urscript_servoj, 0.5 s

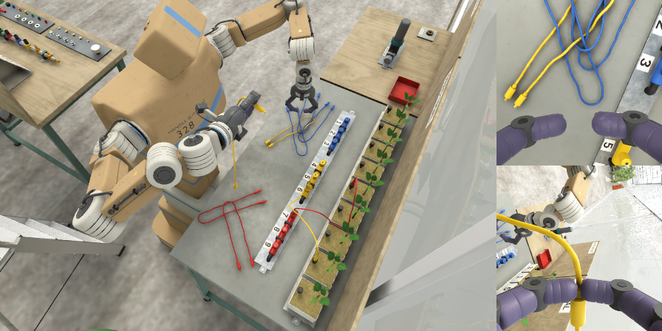R joints 123 45 -78 96 -29 46 127, 360 -60 1460, 0 97 -25, 26 24 94, 0, tips 0 -9 129, 0 8 130. L joints 121 50 -116 119 -77 12 -3, 359 324 1036, 7 1 -100, 94 35 7, 18, tips 0 17 130, 0 -17 131. Torso joints 560. Base. Camera 637 -554 2083, -27 45 -85, 86 52 0
servoj([2.1508, 0.7783, -1.3532, 1.6696, -0.5069, 0.8000, 2.2179]) # right
rq_move(255) # right
set_thumb([0.000, -0.009, 0.129]) # right
set_index([0.000, 0.008, 0.130]) # right
servoj([2.1085, 0.8669, -2.0217, 2.0766, -1.3501, 0.2033, -0.0504]) # left
rq_move(219) # left
set_thumb([0.000, 0.017, 0.130]) # left
set_index([0.000, -0.017, 0.131]) # left
set_torso([0.560])
set_base([0.000, 0.000, 0.0000])

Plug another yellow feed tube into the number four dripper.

servoj([2.1496, 0.7838, -1.3534, 1.6698, -0.5066, 0.8046, 2.2159]) # right
set_thumb([0.000, 0.004, 0.120]) # right
set_index([0.000, -0.013, 0.116]) # right
servoj([2.1081, 0.8615, -2.0198, 2.0764, -1.3500, 0.2046, -0.0445]) # left
rq_move(218) # left
set_base([-0.001, 0.125, 0.0052])
